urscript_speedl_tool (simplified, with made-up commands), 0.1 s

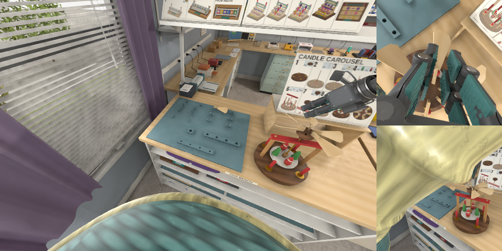R 474 327 397, -11 87 48, 98 0 21, 16. Camera 661, 0 72 69, 100 0 0

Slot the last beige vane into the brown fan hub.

speedl(in_tool([0.091, -0.094, 0.032, -0.29, -0.31, 0.56]), a=5)
rq_move(219)
